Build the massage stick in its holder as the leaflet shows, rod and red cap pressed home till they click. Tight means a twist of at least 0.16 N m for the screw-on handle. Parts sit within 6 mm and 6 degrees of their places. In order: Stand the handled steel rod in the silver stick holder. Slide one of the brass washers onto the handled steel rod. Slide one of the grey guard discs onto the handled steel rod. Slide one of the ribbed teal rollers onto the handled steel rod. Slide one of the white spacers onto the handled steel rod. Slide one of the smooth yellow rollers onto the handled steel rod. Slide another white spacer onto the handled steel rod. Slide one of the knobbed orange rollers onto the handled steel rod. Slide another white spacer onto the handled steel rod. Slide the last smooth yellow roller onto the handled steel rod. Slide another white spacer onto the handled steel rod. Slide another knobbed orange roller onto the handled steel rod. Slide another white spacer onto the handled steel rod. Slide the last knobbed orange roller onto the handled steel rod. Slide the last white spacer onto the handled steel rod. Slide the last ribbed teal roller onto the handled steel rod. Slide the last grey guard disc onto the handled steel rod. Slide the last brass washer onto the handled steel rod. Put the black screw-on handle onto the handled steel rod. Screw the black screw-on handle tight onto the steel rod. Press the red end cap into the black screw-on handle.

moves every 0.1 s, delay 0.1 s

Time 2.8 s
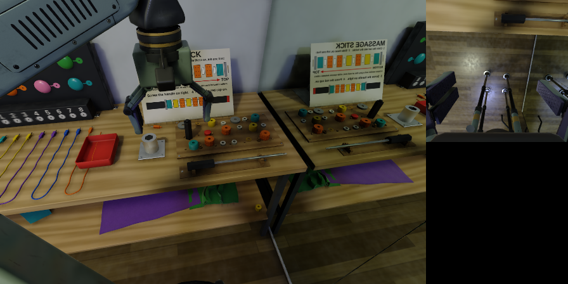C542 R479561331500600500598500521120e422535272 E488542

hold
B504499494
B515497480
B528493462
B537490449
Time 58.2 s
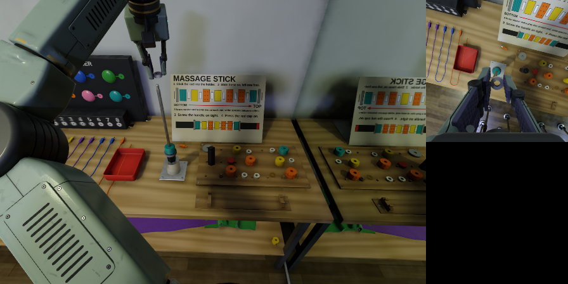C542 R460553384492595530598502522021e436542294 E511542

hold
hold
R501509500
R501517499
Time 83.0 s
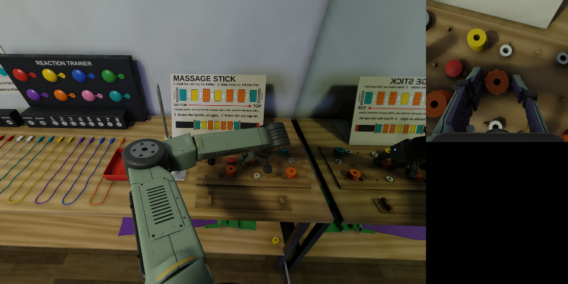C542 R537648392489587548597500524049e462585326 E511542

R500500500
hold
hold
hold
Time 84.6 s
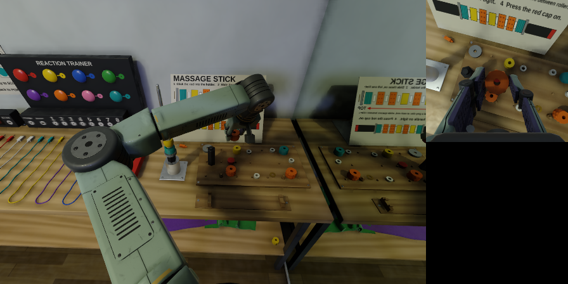C542 R516609389489587548597499523039e445568314 E511542

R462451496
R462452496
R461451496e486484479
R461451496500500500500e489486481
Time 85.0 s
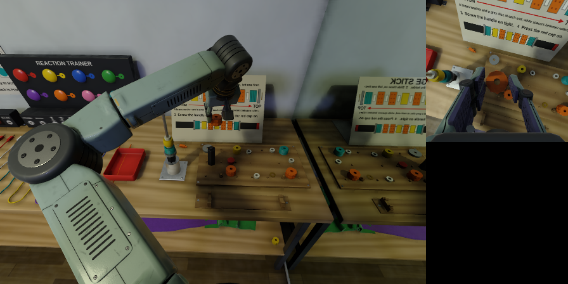C542 R499588387489587548597500523039e437559304 E511542

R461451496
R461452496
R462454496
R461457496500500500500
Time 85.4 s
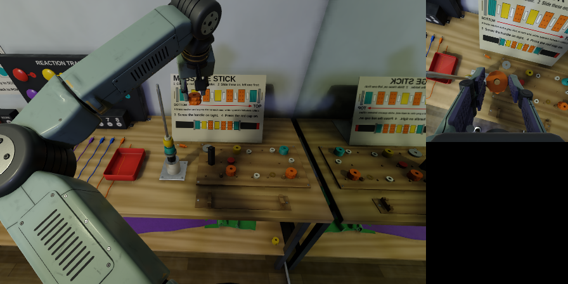C542 R483567385489587548597500522038e433552296 E511542

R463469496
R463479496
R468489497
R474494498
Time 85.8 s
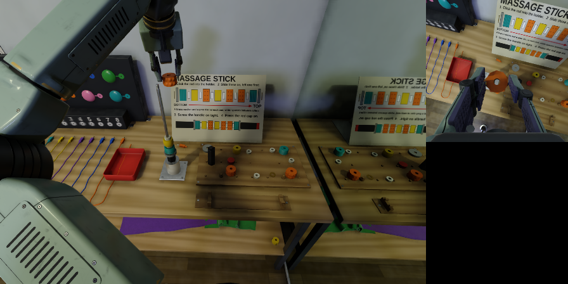C542 R466553383490587548598499522038e431547289 E511542

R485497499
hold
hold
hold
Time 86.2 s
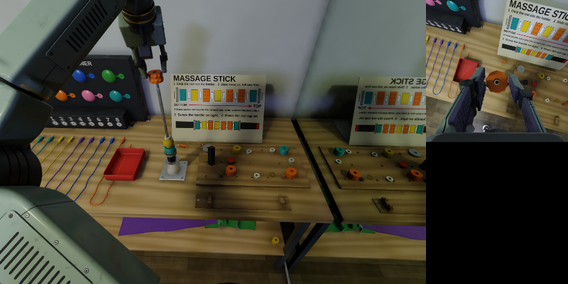C542 R459551382490587548597499522038e429547287 E511542

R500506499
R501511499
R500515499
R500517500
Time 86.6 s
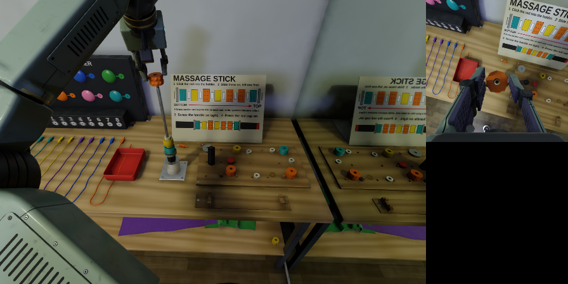C542 R459554382489587548597500523038e428548286 E511542

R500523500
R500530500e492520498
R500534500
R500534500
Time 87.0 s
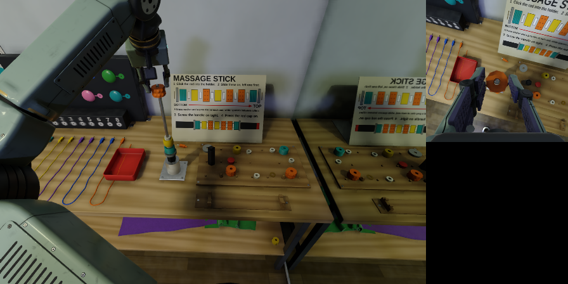C542 R459564382489587548597500523038e425555285 E511542

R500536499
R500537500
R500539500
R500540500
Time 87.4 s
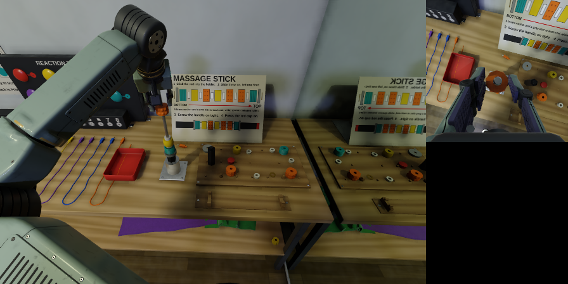C542 R459579382489587548597500523038e422563283 E511542

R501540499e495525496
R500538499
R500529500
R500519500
